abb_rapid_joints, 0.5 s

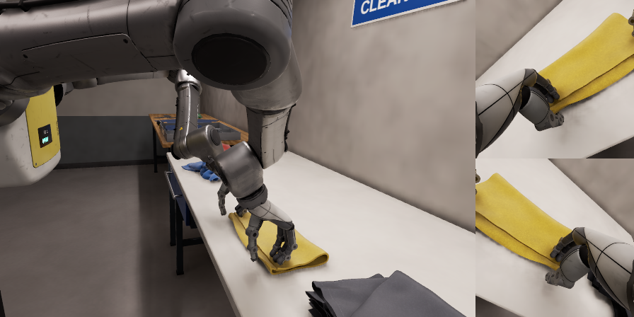R joints 88 59 -107 108 -126 49 -93, 574 -208 857, -13 0 -99, 99 0 -13, 35, tips 14 25 134, 24 77 135, 6 76 136, -11 77 132. L joints 96 34 -121 117 41 -58 126, 575 27 858, -12 0 -99, -99 0 12, 35, tips 14 -25 134, 25 -76 136, 6 -76 135, -11 -77 132. Torso joints 731. Base. Camera 309 -734 1227, 33 91 -24, 94 -33 3
T_ROB_R: MoveAbsJ [87.9,59.2,-107.4,108.0,-126.0,49.0,-93.4], vmax, fine, tool0;
T_ROB_R: g_MoveTo 34.7;
T_ROB_R: Set_thumb [14.4,25.4,134.3];
T_ROB_R: Set_index [24.5,76.6,135.3];
T_ROB_R: Set_middle [6.4,76.0,135.7];
T_ROB_R: Set_ring [-11.2,76.8,131.5];
T_ROB_L: MoveAbsJ [96.2,34.5,-121.2,117.4,41.5,-57.7,126.1], vmax, fine, tool0;
T_ROB_L: g_MoveTo 34.9;
T_ROB_L: Set_thumb [14.4,-25.1,133.8];
T_ROB_L: Set_index [24.8,-76.3,135.7];
T_ROB_L: Set_middle [6.2,-76.3,135.2];
T_ROB_L: Set_ring [-11.2,-76.7,131.6];
Set_torso [730.6];
Set_base [0.0,0.0,0.0];

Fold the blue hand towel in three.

T_ROB_R: MoveAbsJ [88.4,59.8,-108.1,109.8,-124.0,49.5,-93.9], vmax, fine, tool0;
T_ROB_R: g_MoveTo 34.5;
T_ROB_R: Set_thumb [14.3,25.1,134.3];
T_ROB_R: Set_index [24.5,76.5,135.3];
T_ROB_R: Set_middle [6.3,75.9,135.8];
T_ROB_R: Set_ring [-11.1,76.7,131.6];
T_ROB_L: MoveAbsJ [96.9,34.6,-121.0,119.2,44.4,-57.3,125.5], vmax, fine, tool0;
T_ROB_L: g_MoveTo 35.0;
T_ROB_L: Set_thumb [14.2,-24.2,134.3];
T_ROB_L: Set_index [24.8,-76.2,135.7];
T_ROB_L: Set_ring [-11.2,-76.8,131.5];
Set_torso [731.6];
Set_base [0.1,0.0,0.0];
